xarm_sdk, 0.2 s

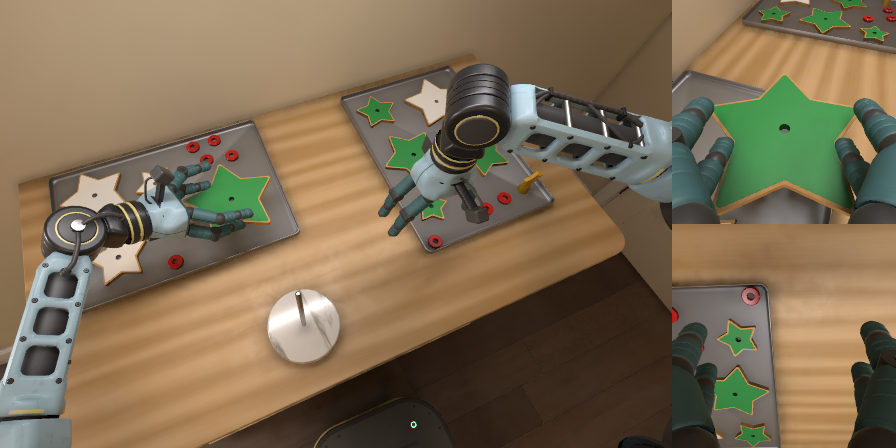R 485 -132 146, 0 0 -100, 0 100 0, 112, tips 19 -66 131, 19 66 131, -19 66 131, -19 -66 131. L 639 172 111, 30 -82 -48, -94 -34 0, 105, tips 19 60 131, 19 -61 131, -19 -51 133, -19 52 133. Base. Camera 270 129 668, 41 -19 -89, -37 -93 4
right.set_servo_cartesian([484.6, -132.0, 146.5, -180.0, -0.1, 180.0])
right.set_gripper_position(850)
right.move_thumb(18.6, -65.9, 131.2)
right.move_index(18.6, 65.7, 131.2)
right.move_middle(-18.6, 65.7, 131.2)
right.move_ring(-18.6, -65.7, 131.2)
left.set_servo_cartesian([639.0, 172.4, 111.4, 179.9, -61.0, -70.0])
left.set_gripper_position(799)
left.move_thumb(18.6, 60.5, 131.4)
left.move_index(18.6, -60.8, 131.0)
left.move_middle(-18.6, -50.5, 132.7)
left.move_ring(-18.6, 52.0, 132.7)
base.move(0.0, 0.0, 0.0)

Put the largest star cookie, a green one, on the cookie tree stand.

right.set_servo_cartesian([484.4, -131.6, 146.6, -180.0, -0.1, 180.0])
left.set_servo_cartesian([588.8, 184.9, 155.1, 179.6, -62.6, -76.4])
left.move_thumb(18.6, 60.6, 131.3)
left.move_index(18.6, -61.1, 131.0)
left.move_middle(-18.6, -30.0, 133.5)
left.move_ring(-18.6, 31.9, 133.5)
base.move(-0.1, -0.1, 0.0)
